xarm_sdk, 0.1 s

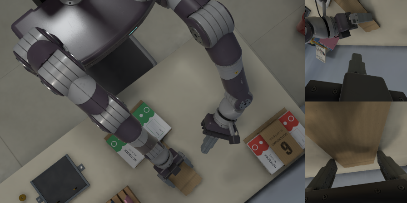R 622 -116 23, 66 7 -75, -10 99 0, 89. L 591 0 205, 29 -71 -64, 79 56 -27, 0. Base. Camera 458 -114 1362, -8 7 -99, 66 75 0
right.set_servo_cartesian([622.0, -116.0, 23.1, -180.0, 41.4, -174.0])
right.set_gripper_position(805)
left.set_servo_cartesian([590.6, 0.0, 204.7, -157.6, 45.9, 141.7])
left.set_gripper_position(0)
base.move(0.0, 0.0, 0.0)

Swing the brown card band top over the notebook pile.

right.set_servo_cartesian([618.7, -115.7, 40.2, -180.2, 46.7, -174.2])
right.set_gripper_position(782)
left.set_servo_cartesian([589.9, -0.3, 205.1, -157.6, 46.0, 141.7])
base.move(-0.1, 0.1, 0.0)
